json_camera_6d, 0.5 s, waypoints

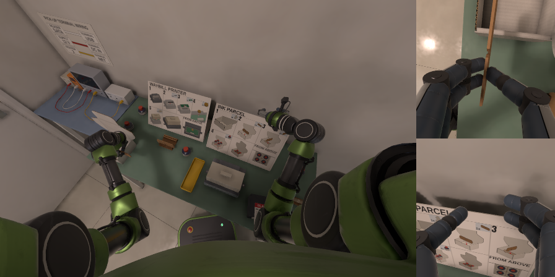R 284 -123 722, 13 -41 90, 99 14 -8, 44, tips 0 -31 145, 12 30 146, -12 30 146. L -459 67 850, -27 49 83, 35 -75 56, 0, tips 0 7 145, 12 -7 146, -12 -7 146. Base. Camera 929, 0 -51 -86
{"right": {"position": [0.284, -0.123, 0.722], "rotation": [0.091, -0.902, -0.423, 0.987, 0.138, -0.082], "gripper": 0.044, "thumb": [0.000, -0.031, 0.145], "index": [0.012, 0.030, 0.146], "middle": [-0.012, 0.030, 0.146]}, "left": {"position": [-0.459, 0.067, 0.850], "rotation": [-0.897, -0.441, -0.035, 0.349, -0.753, 0.558], "gripper": 0.000, "thumb": [0.000, 0.007, 0.145], "index": [0.012, -0.007, 0.146], "middle": [-0.012, -0.007, 0.146]}, "base": [0.000, 0.000, 0.000]}

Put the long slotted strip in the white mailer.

{"right": {"position": [0.284, -0.123, 0.722], "rotation": [0.091, -0.902, -0.423, 0.987, 0.138, -0.082], "gripper": 0.044, "thumb": [0.000, -0.031, 0.145], "index": [0.012, 0.030, 0.146], "middle": [-0.012, 0.030, 0.146]}, "left": {"position": [-0.557, 0.010, 0.913], "rotation": [-0.895, -0.444, -0.040, 0.348, -0.753, 0.558], "gripper": 0.000, "thumb": [0.000, -0.006, 0.137], "index": [0.012, 0.005, 0.141], "middle": [-0.012, 0.004, 0.140]}, "base": [0.000, 0.000, 0.000]}
